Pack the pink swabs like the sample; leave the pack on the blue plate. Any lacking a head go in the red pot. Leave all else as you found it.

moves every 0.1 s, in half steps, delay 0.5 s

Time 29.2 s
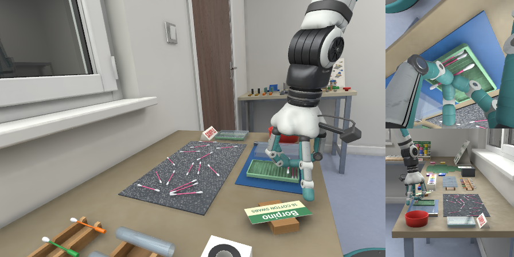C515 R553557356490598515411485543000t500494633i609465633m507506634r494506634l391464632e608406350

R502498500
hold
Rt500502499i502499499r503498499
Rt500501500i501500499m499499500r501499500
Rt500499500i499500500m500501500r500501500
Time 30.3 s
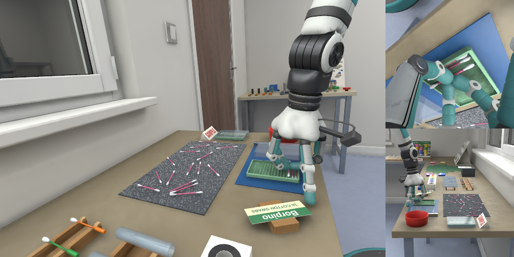C515 R554560356490598514411485542002t500493634i609465633m507507635r493507635l391464632e606407350

Rr500501500
Ri501500499l498500498
R502494502l497499497
R502490502
R502484500
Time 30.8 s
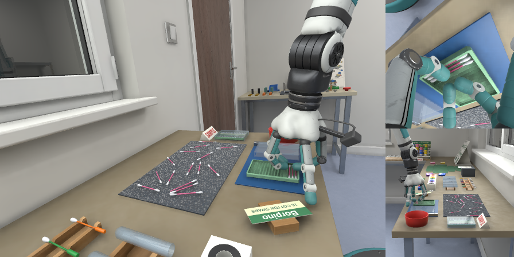C515 R554560356490598514411485542013t500486632i612464630m509512633r491511633l389464631e606407350

R500482500500498500500l497499497
R486484505498490500500
R467486511496480498500
R448490518496468496500
R432494523496458496500
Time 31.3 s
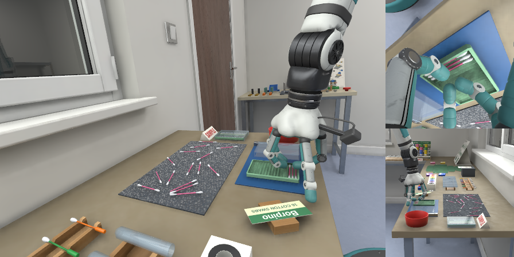C515 R554558356490598514411485542013t500485632i613464629m509512633r491512633l389464631e608406350

R422496526494454494500
R411496529495448492500
R405498531495442492500
R401506530495440490500
R403512528497442490500
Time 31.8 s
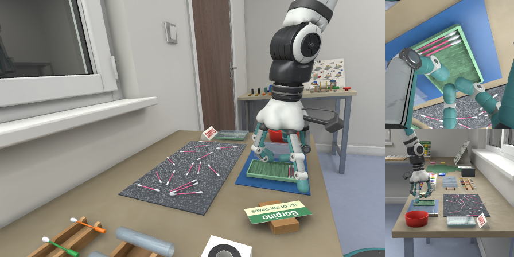C515 R542555359490599509403488521013t500485632i613464629m509512633r491512633l389464631e605408353

R426524522498454494500
R455530514500470496500
R481518507
R496504502500496502500
hold
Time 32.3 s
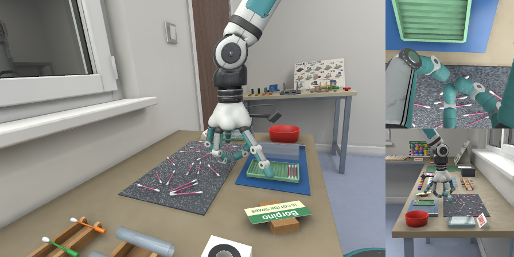C515 R516556367498600500405498469013t500485632i613464629m509512633r491512633l389464631e588420359

hold
R504508500502502500500
R504516498
R502512498
hold
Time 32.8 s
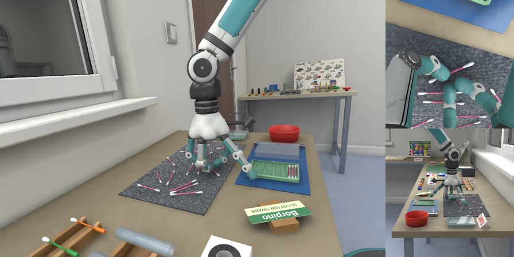C515 R510561369500600500410500456013t500485632i613464629m509512633r491512633l389464631e582426360

R502498500
hold
Rt500502500m499499500r501499500l499499498
Rt500505500m497496500r503496500
hold
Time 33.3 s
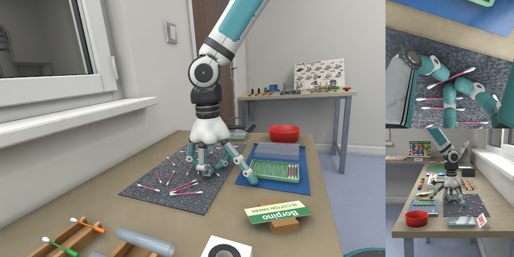C515 R510563369500600501410500456013t500486632i613464629m509512632r491512633l389464631e581427360

Rt500505500m497496500r503496500
Rt500505500m497496500r503496500
Rt500505500m496496500r504496500l496499496
Rt500504500m495496501r505495501
R504492500t500500499i499500501m498500498r502500498l496499497
R506482500500502500500i498500502
R518454495500510502500m498501497l498500498
R537430491500522504500t500502499i498501502m497498498r503498498
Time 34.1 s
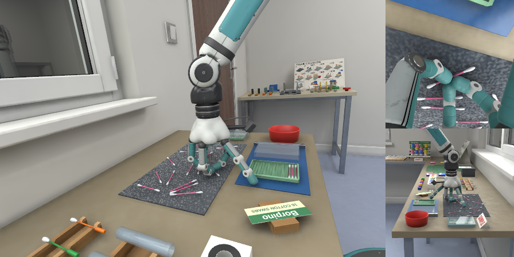C515 R510563368500600501410500456002t500493633i613464629m507507633r493507633l392464633e581427360

R566436481501538508500l501501501
R590458473503554510500l501500501
R601478470503560510500i499500501
R601492470503560510500t500502499l501500501
R592506473505556508500
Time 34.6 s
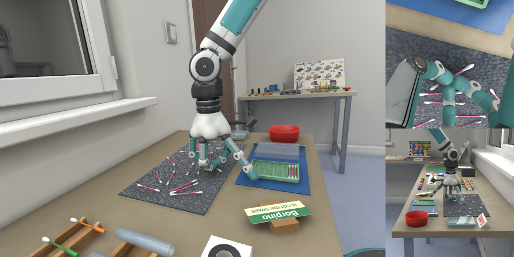C515 R512556368499600501408499462001t500493632i611464631m507507633r493507633l389464631e588420359

R582514475506552506500i501500499
R574522478506546504500
R557536485504536504500
R539544489502524502500
R519528493500512500500
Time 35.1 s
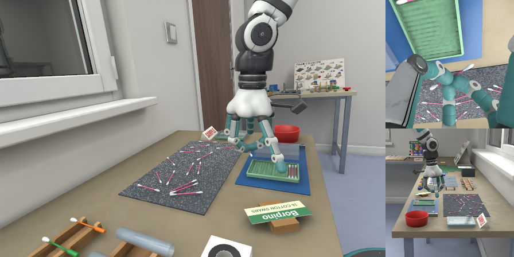C515 R537549361490599507401490512000t500494633i610464632m507506634r494506634l390464632e607406354

R506506498500504500500
hold
hold
R502506504500502500500
R502512504
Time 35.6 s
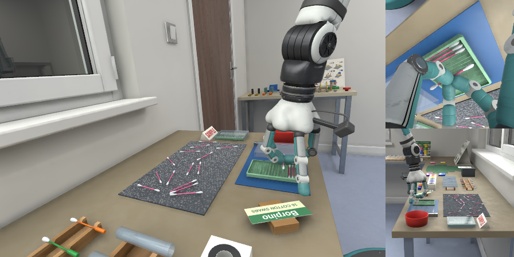C515 R552557356490598515411485543000t500494633i609465633m507506634r494506634l390464632e607406350

R502508504
R502502502500500502500
hold
hold
Ri502499498m497499499r502499499
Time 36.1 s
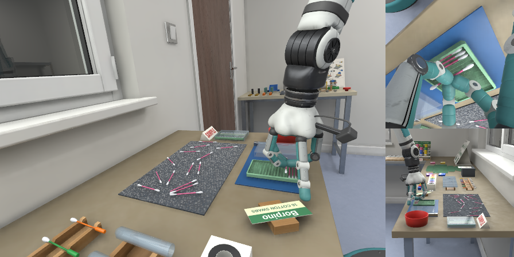C515 R552559357490598515412485544000t500494633i609465633m507506634r494506634l390464632e605407350

Rt500501500i501500499m499500500r501500500
Rt500499500i501500500m500501500r500501500
Rm501501500
Rt500497499m501501499r499501499l499500499
Rt500494500i503499497m501504499r498504499l498499498
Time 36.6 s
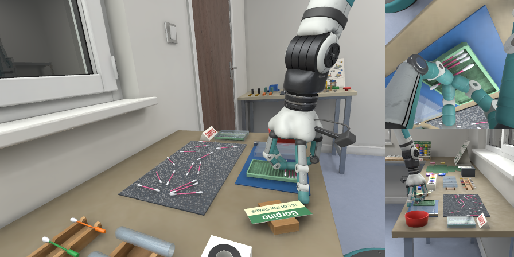C515 R552560357490598515412484544000t500494633i609465633m507506634r494506634l390464632e605407350

Rt500493500i503498497m501505499r498505499
Ri503499497l498499498
Ri502499498
Rl499500499
Rl499500499
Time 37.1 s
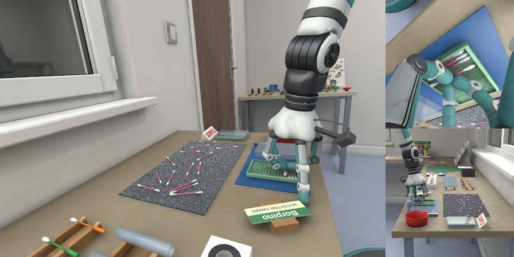C515 R552560357490598515412484544003t500492633i609465633m508507634r493507634l390464632e605407350

R502494500i501500499
R502488500
R502472500
R500460502
R492472503500498500500
R476492504498494498500
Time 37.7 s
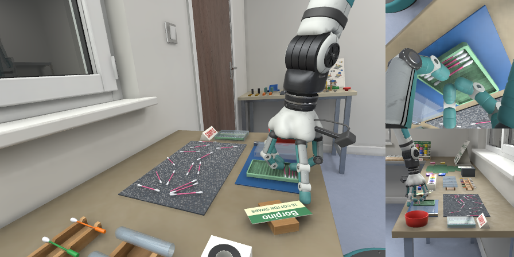C515 R552559357490598515412484544013t500486633i612464630m509512633r491512633l388463630e606407350

R451502506498486498500
R429506508496478498500
R407504511494470496500
R389502513494466496500
R381500512496464496500
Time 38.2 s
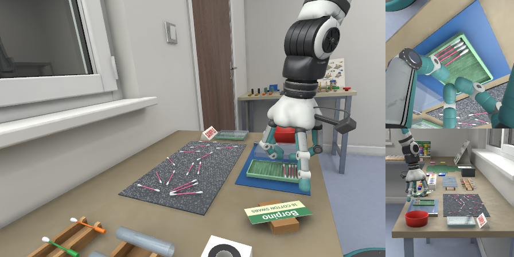C515 R550553357490598514411484543014t500485633i613464629m509512633r491512633l387463629e610405351

R378500514496464494500
R376498514494462494500
R379498512494462494500
R383502511496464496500
R389504511498468496500
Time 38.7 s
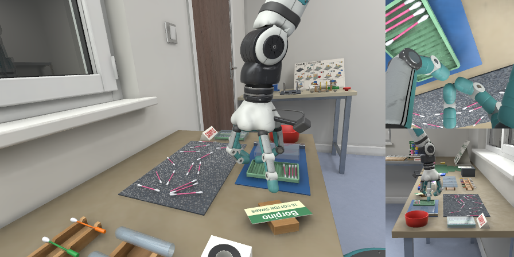C515 R526555359491599508403490520014t500485633i613464629m509512633r491512633l387463629e594415354

R403506512498472496500
R417510509498476498500
R439516507500482500500
R463522505500488500500
R484516503
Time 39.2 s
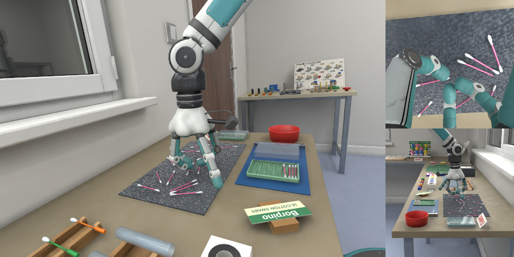C515 R492556362497600501401497485014t500485633i613464629m509512633r491512633l387463629e575435357

R496504500
hold
R502496500
hold
hold
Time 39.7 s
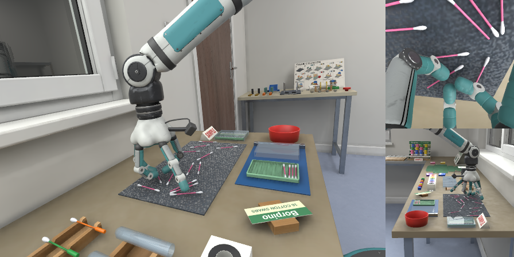C515 R475561364501600500405501468014t500485633i613464629m509512633r491512633l387463629e565452358

hold
R502496500
hold
hold
R506508498500498500500
R508516499
R506512498
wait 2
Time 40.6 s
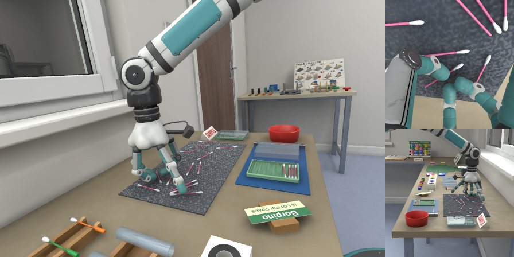C515 R474561364500600500405500468014t500485633i613464629m509512633r491512633l387463629e565452358

Rt500502500m499498500r501498500
Rt500505500m497496500r503496500
Rt500505500
Rt500505500m497496500r503496500
Rt500505500m496496500r504496500
Rt500505500m496495501r504495501
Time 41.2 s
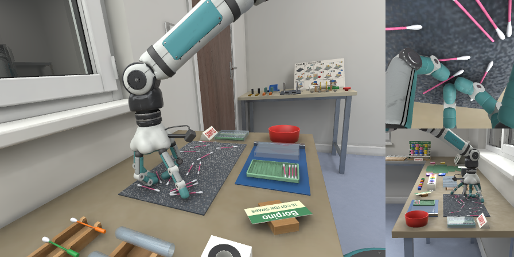C515 R475563363500600500406500467013t500486633i613464629m509512633r491512633l387463629e565453358

R502496500t500502499
R504484500i499500501m497499498r502499498l501500501
R506472502i498500502l502501502
R510464505t500502498l503501502
R519468508t500502499i498501502m497499498r503499498l502501502
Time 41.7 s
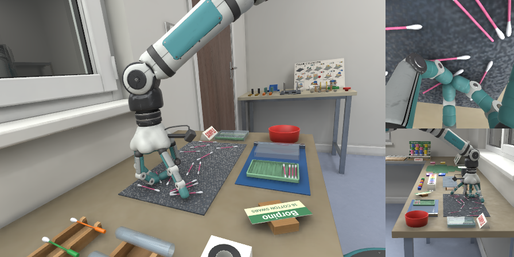C515 R475563363500600500406500467000t500493633i613464629m506506634r494507634l387463629e565453358

R537474517500500502500i498501502
R552478524l501500501
R572482534500500502500t500502499
R589486541500500502500
R604488551498500502500
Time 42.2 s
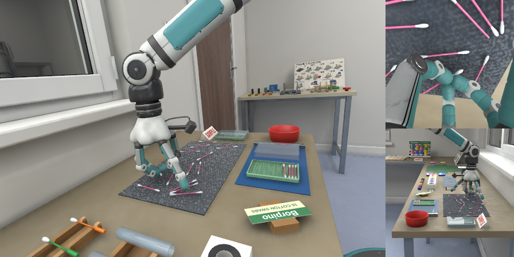C515 R477557364500600500406500467000t500493633i611464631m506506634r493506634l390464631e568447358

R616490555498500502500
R622494558500500502500
R622496556500500502500
R622498556500500502500
R622498558500500502500
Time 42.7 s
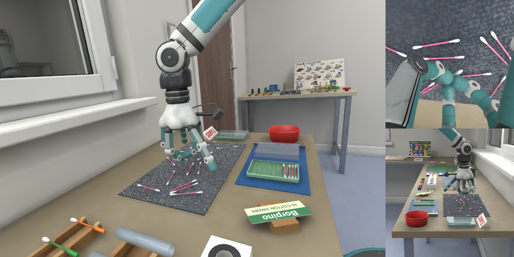C515 R497553375497600499406497467000t500494633i610465632m506506634r493506634l391464632e580429363

R622498558498500502500
R622500558498500502500
R620500558500500502500
R618498556500500502500
R608496551500500502500
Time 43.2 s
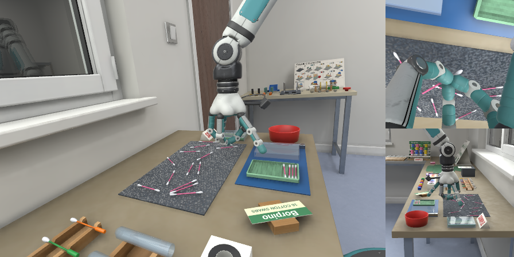C515 R527552389494600499406494467000t500494633i610465632m506506634r493506634l391464632e595416368

R595496544
R577494536500500500500
R560494529
R541496519
R523498510500500500500
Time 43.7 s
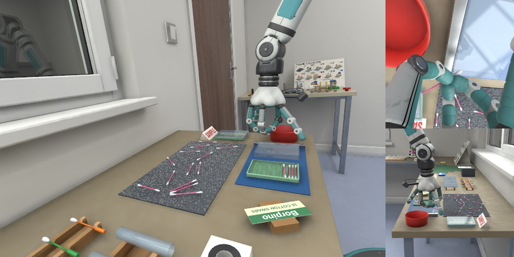C515 R562552406491600497406490467000t500494633i610465632m506506634r493506634l391464632e615406375

R512498505
hold
hold
hold
hold
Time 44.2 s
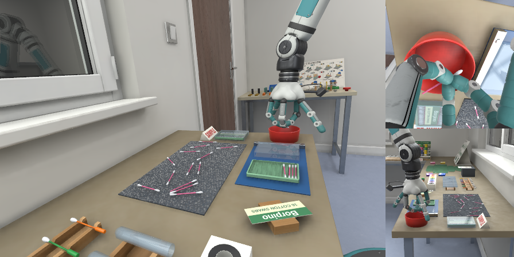C515 R577551413490599497406489467000t500494633i610465632m506506634r493506634l391464632e623404377

hold
R500500500
hold
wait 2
R504504498
R504508498
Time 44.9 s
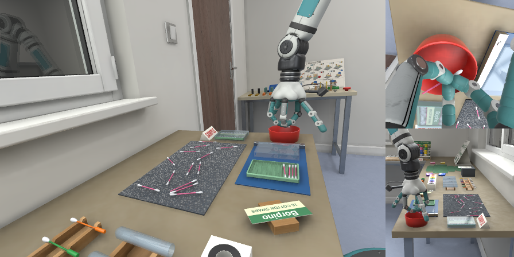C515 R577551413490599497406490467000t500494633i610465632m506506634r493506634l391464632e623404377

R504510498
R502508498
R502504498
hold
hold
Rt500501499m498499499
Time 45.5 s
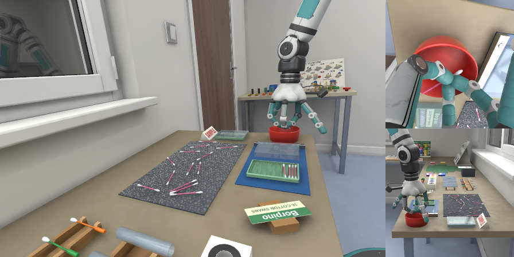C515 R577553413490599497406490467000t500494633i610465632m506506634r493506634l391464632e622404378

Rm499500500r501500500
Rt500499500m500501500r500501500
Rr499501500
Rt500497500i501500499m501502499r499502499l499500499
Rt500494500i502499498m502504499r499504499l498499498
Rt500493500m502505499r499505499l497499497
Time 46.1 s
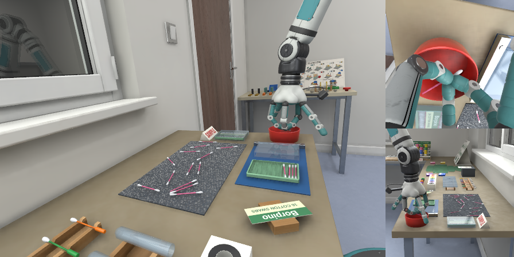C515 R577554413490599497406490467000t500493633i610465632m506506634r493506634l391464632e621404378

Rt500495499i502499498r499504499
Rm501502499l498500498
hold
Ri501500499
R502496500
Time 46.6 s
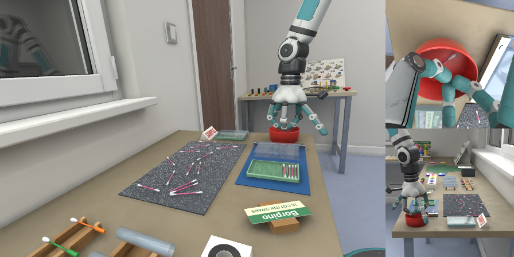C515 R577554413490599497406490467009t500488633i611464631m508509633r492510633l390464631e621404378

R500492500500498500500
R488486499500490498500
R472484496502478498500
R444486494502458496500
R418490491502438496500
R403492488502424496500
R395494488504418496500
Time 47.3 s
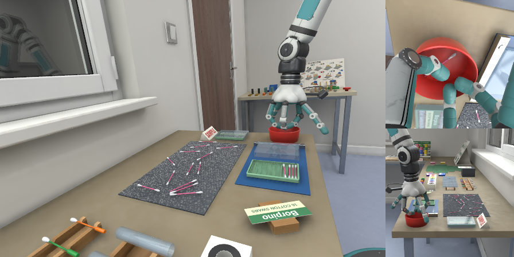C515 R577553413491599496407490466013t500486632i613464629m509511632r491512633l388464629e622404377

R391500487504416496500
R393506487504416498500
R401516488506422500500
R413526489506432500500
R436542493504452500500
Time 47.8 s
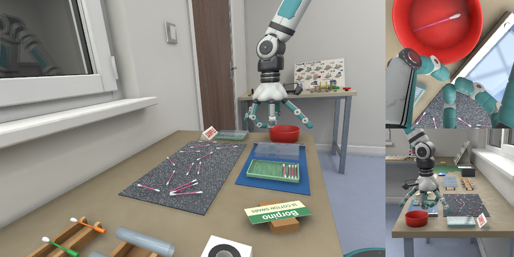C515 R560550411496600496431494428013t500486632i613464629m509511632r491512633l388464629e613407377

R464552497502470502500
R486534499500486502500
hold
hold
hold
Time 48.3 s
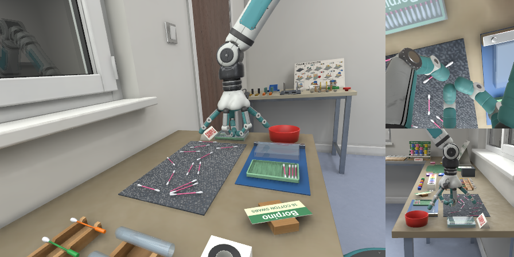C515 R529555407501600500505500400013t500486632i613464629m509511632r491512633l388464629e592421377

hold
hold
R502508500500502502500
R502516502
R502512502
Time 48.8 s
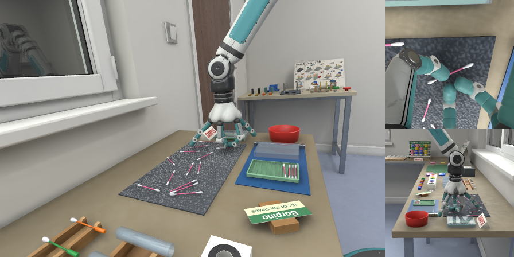C515 R526561407501600500514500401013t500486632i613464629m509511632r491512633l388464629e589424378

R502504500500500502500
hold
Rm499501500
Rt500501500m499500500r501499500
Rt500505500m497497500r503496500
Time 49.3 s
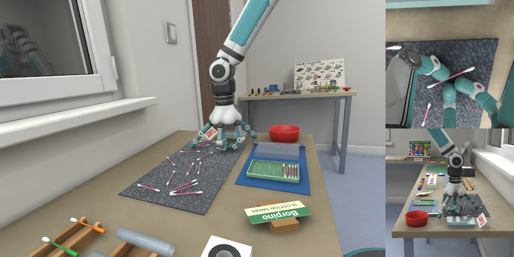C515 R526563407500600500513500401013t500486632i613464629m509511632r491512632l388464629e588425379

hold
R502498500t500505500
Rt500505500m497496500r503496500
Rt500505500
Rt500504500m496496500r504496501
Rt500500499m499500499r503499500
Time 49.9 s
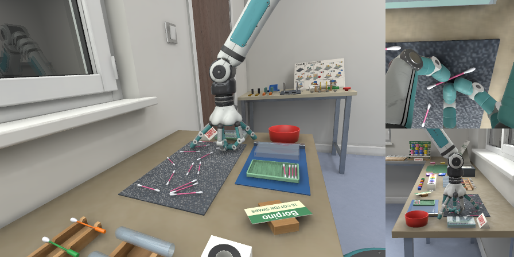C515 R526563407499600500513500401007t500489632i613464629m507509632r493509632l388464629e588425379

Rt500500499i499500501r502500498l500500501
R502494500i498500502
R502482496500498500500m498500499r501501499l502500502
R508456477498484498500i498501502l503501503
R512436451494466496500i498501502l502500501
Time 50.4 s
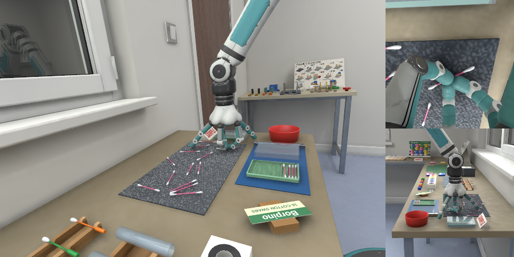C515 R526563407499600500513500401000t500494633i613464629m507507634r494506634l388464629e588425379

R519446413493442491500l502501501
R527472384491422487500l501500500
R529494370493414485500
R528510374493416483500
R522526401495434486500
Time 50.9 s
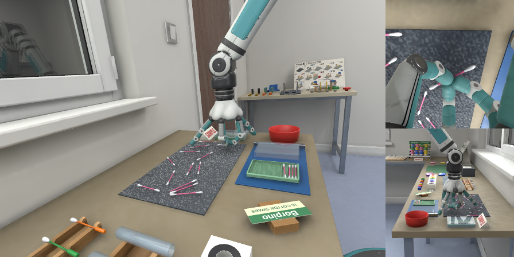C515 R527555401501600498526498403001t500493632i610464631m507507633r493507633l389464631e592419375

R517534435497456492500
R511524469498478496500
hold
hold
R502498500500500502500
